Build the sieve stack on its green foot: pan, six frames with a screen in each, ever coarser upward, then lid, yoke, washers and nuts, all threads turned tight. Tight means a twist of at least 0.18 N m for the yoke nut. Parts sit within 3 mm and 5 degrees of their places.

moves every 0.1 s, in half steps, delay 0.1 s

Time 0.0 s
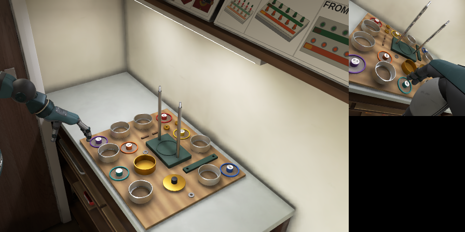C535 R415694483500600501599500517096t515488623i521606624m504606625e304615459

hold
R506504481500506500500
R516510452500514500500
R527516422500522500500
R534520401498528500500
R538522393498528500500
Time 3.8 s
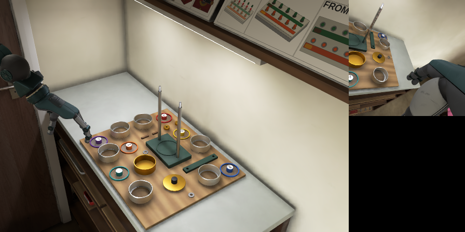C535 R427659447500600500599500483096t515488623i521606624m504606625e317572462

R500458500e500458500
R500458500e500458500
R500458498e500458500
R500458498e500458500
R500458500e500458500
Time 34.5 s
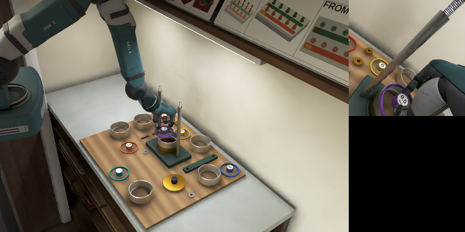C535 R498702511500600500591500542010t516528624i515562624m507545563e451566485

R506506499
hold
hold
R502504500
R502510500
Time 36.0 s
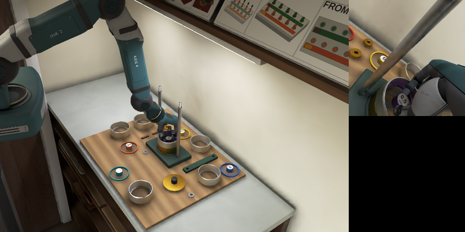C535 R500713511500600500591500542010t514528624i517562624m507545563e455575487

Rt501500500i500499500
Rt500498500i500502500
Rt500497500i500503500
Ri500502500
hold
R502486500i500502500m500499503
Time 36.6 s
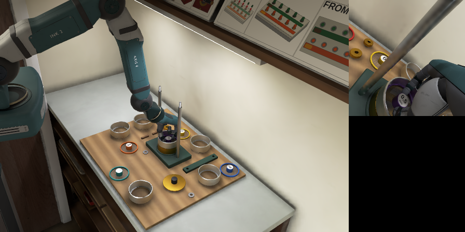C535 R500713511500600500591500542015t514525624i516565625m507545563e455575487

R502464500i500503500m500499506
R500462500t501499501i499504501m500500507
R498480498m500500506
Rm499500506
Rm499500502
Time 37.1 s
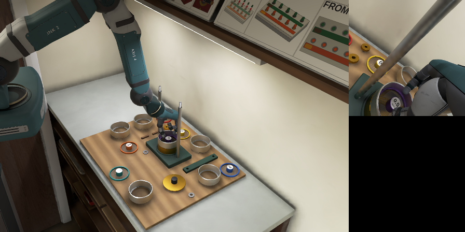C535 R500707511500600500591500542018t515524624i515570626m507544571e453570485

Rm500500502
R484494498t500489500i499511500m500500502
R459486497502500500500t500477500i499523500m500500502
R431482494504498500500t500471500i500526500m500500501
R407488495504496500500i500518500
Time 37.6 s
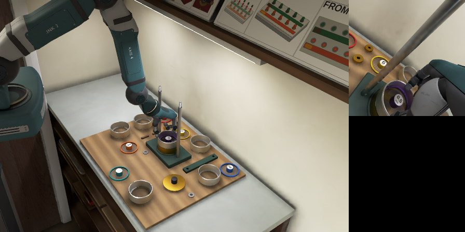C535 R492704511500600501591499542048t515504625i515591626m506544574e450566486

R400496506504492500500i500510499
R402504522502486500500i500504499
R408508543500480502500
R415512561498474502500
R420514572498470500500
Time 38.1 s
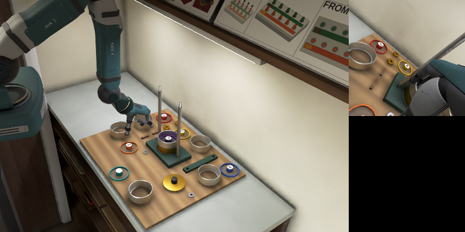C535 R468705518500600503583498555062t515493625i515597626m506544574e444565496

R421516580498466500500
R427518579498468500500
R434524572498472500500
R449530559498478500500
R464536539498486500500
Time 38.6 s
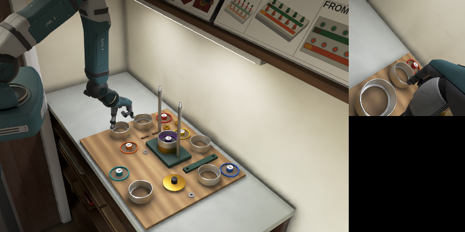C535 R450711536500600500565500576062t515493625i515597626m506544574e434570511

R481530522500492500500
hold
hold
hold
hold
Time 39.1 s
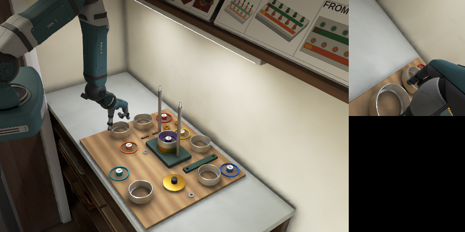C535 R448715539500600500563500578062t515493625i515597626m506544574e433574514

R502508502
R502518502
R502532502
R500540500
R500536500
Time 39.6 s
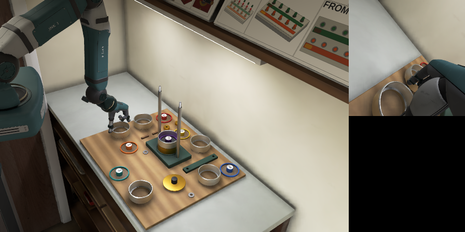C535 R448721539500600500563500578062t515493625i515597626m506544574e435580516

R500524500
R500512498
Ri500504499
Rt500504501i500499500
Rt500510502i500493502m500500497
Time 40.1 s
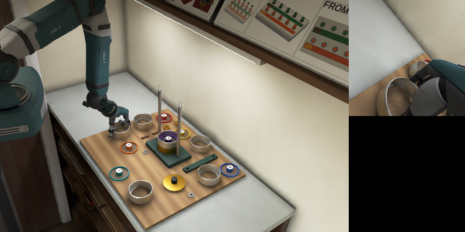C535 R448724539500600500563500578063t515493625i515600626m506544574e435584517

Rt500514503i500487503
Rt500506501i500495501m500500497
Rt500506501i500495501m500500497
R500498502t500507501m500500497
R502490500500502500500t500508501i501494501
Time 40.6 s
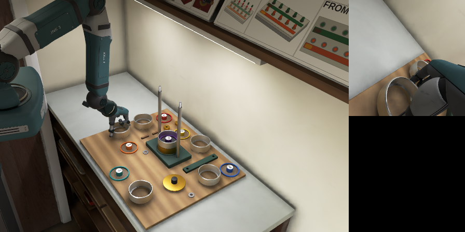C535 R448724539500600500563500578057t515497626i515596627m506544569e435583517

R505476493t500508501i501492501
R512460484500506500500t500509501i500491501m500500499
R528450468500512500500t500511501i500490501
R546448450500518500500t500512501i500489501m500500499
R559454439500524500500t500513501i500488501m500500499
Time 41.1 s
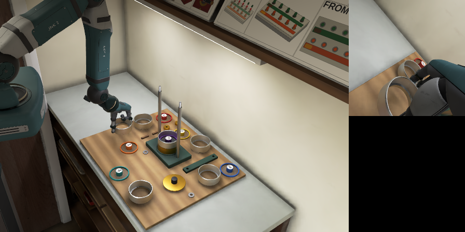C535 R454714533500600500569500572054t515499626i515593627m506544568e438573510

R564458432500526500500t500515501i500487501m500500498
R568462431500526500500t501516501i501486501
R571464433500526500500t501517501i501485501
R577466436500524500500t501518500i501484501m500500499
R582468442500524498500t501519501i500483501
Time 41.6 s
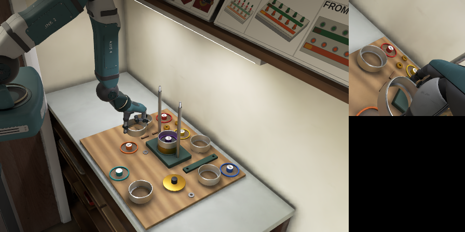C535 R472704516500600501584500554053t515500625i516592627m506544566e444564493

R589472455500520498500t501520501i500482501m500501499
R595476470498516500500t501521501i501481501m500501499
R591486489498510500500t501523501i501480501m500501498
R581496500498506500500t501524500i501479501
R559510505
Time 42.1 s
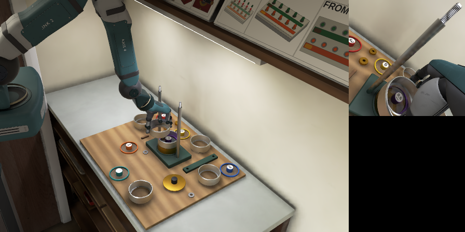C535 R495699511499600500591500542053t515501625i515592627m506545563e448562484

R539518505500502500500
R519514504
hold
hold
hold
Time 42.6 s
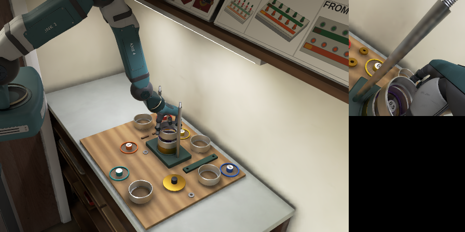C535 R500702512499600500591501541053t515501625i515592627m506545563e451566485

R500502500500498498500
R500504500498496496500
R498504500498494496500
R498504500498494498500
R498508500
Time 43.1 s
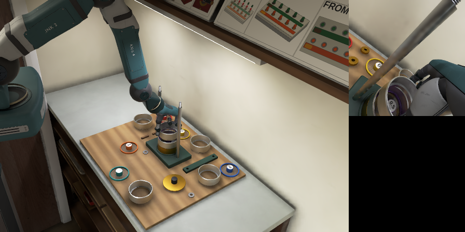C535 R500703512502600498589499545053t515501625i515592627m506545563e451567485

R500512500
R500514500500500500500
R500512500
hold
hold
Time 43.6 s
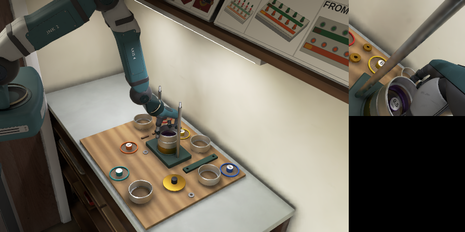C535 R500706512502600498589500545053t515501625i515592627m506545563e452569486

hold
Rt501517501i501484501
Rt500506501i500494501
Rt500499500i500501500
Rt500498500i500503500
Rt500497500i500504500
Rt500492498i500508498m500499505
Rt500490497i500509497m500500506
Ri500509497m500500506
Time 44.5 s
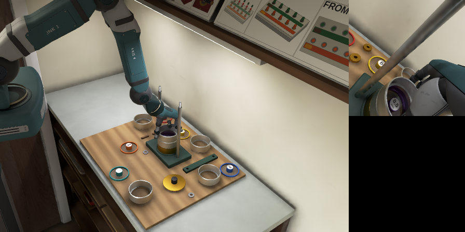C535 R500706512502600498589499545065t515491624i515600626m506544567e452569486

Rt500496499m500500506
Ri500504499m500499505
hold
hold
R498474498m500500501
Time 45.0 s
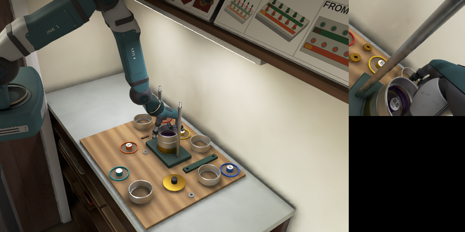C535 R500706512502600498589499545072t515487623i515606624m506544574e452569486

R492450499
R467450496502498498500
R439466493504498498500
R413488494504496498500
R397510498504492498500
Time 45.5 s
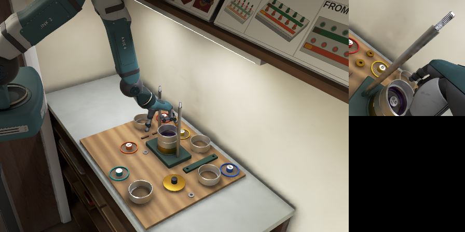C535 R488696510503600500588497547072t515487623i515606623m506544574e445559485

R394532507502488500500
R401550516500486502500
R414566520498484504500
R426574521499486506500
R448566516498490504500
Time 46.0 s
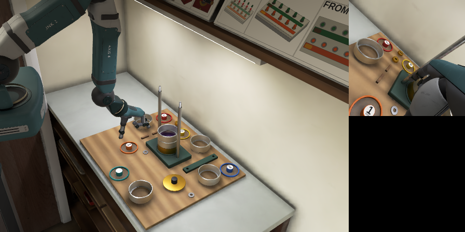C535 R464710514502600501582498557072t515487623i515606623m506544574e447570497

R469554510498494502500
R487530506
R494510503
R498500500500500500500
hold
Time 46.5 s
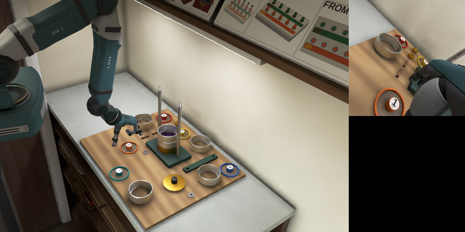C535 R459718515501600500580499560072t515487623i515606623m506544574e448578501

hold
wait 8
R504504502t500511502i500490502
R506508503t500518502i500483502
R504516502498500502500i500484501
R502522500t500512500i500488500
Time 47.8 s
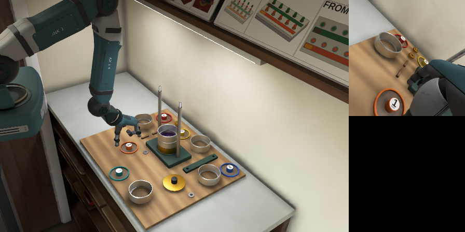C535 R460720515500600500580500560050t515502625i515591626m506544574e448579502

R500526500500500500500t500510500i500489500
R500526500t500513500i500488500
R500522500t500512500i500488500
R500516500t500509500i500495500
Rt500502500i500496500
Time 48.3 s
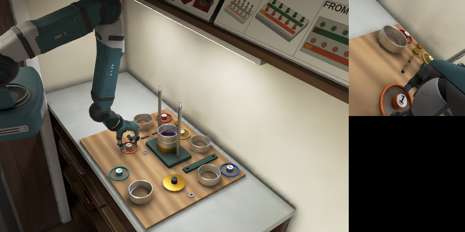C535 R460726515500600500580500560025t515518625i515575625m506544574e450586503

R500502500t500502500
Rt501504499i501493499m500500499
Rt500501500i500499500m500499500
Rt500505500i499495500
Rt500503500i499498500m500500501
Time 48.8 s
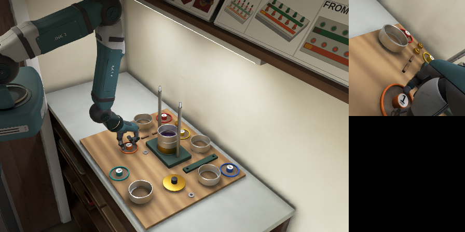C535 R460726515500600500580500560020t515522624i515571625m506543574e450586503

Rt500506499i500495499m500500499
Rt500504500i500495500m500501500
Rt500504500
Rt500503500
Rt500501500i500496500
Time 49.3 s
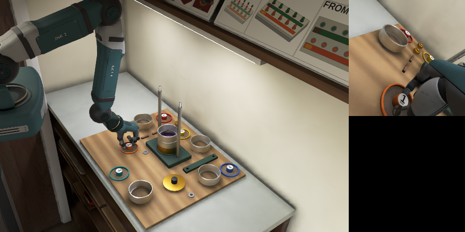C535 R460726515500600500580500560012t515527624i515565626m506544574e450586503

Rt500505499i501494499m500500499
Rt501512497i502488496m500500497
Rt502517495i503484494
R500496498m500500497
R506474497500502500500t501517495i502485495m500500497
R516450496500504500500m500500497
R532426494500506500500m500500497
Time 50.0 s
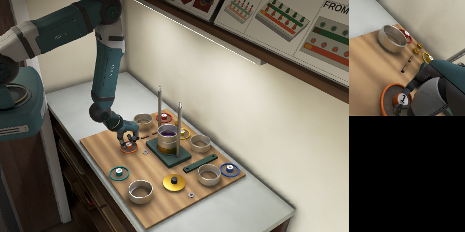C535 R461722515500600500581500559009t515529624i515563625m507544570e449580501

R547410490500510500500
R561406487500512500500m500500497
R571412485500514500500
R583426486500514500500m500500497
R593442487500514500500
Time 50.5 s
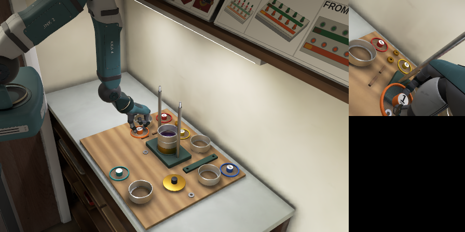C535 R476699512500600500586500550009t515529624i515563625m507544566e443558488

R598466492500512500500m500501498
R594486497500510500500
R572508499500506500500
R548520500500504500500
R524516501
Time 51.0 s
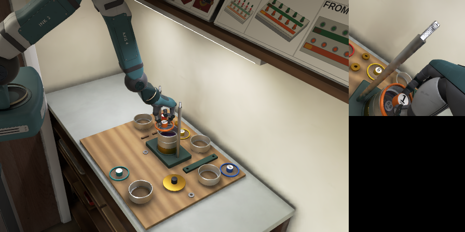C535 R498695512499600500591501542010t515529624i515563625m507545563e447560483

hold
hold
hold
hold
R500504500
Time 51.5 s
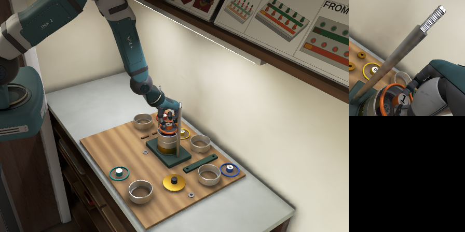C535 R500696512500600500591500542010t515529624i515563625m507545563e448561483

R498510498
R498516498
R500522500
R500526500
R500530500
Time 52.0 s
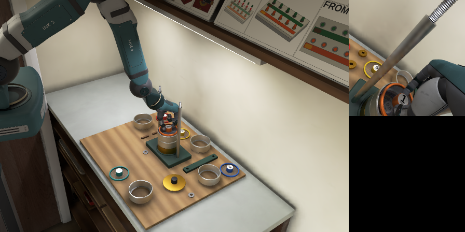C535 R500700512500600500591500542010t515529624i515563625m507545563e450565484

R500526500
R500520500
R500510500
hold
hold
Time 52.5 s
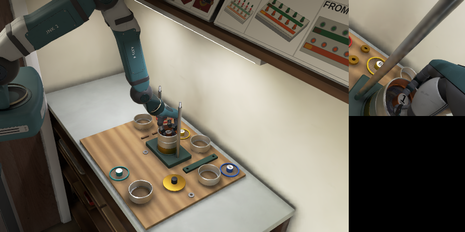C535 R500705512500600500591500542010t515529624i515563625m507545563e452568485

Rt501513497i502488497
Rt501504499i501496499
Rt500499500i500501500
Rt500497500i500503500
Rt500497500
hold
Ri500502500m500500502
Ri500502500m500499505
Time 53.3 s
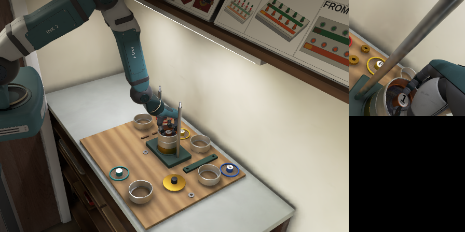C535 R500705512500600500591500542015t515525624i515567625m507545564e452568485

R500496498i500502500m500500506
R500478498m499500506
R500460500m499501503
R500468500m500500502
R500488500m500500502
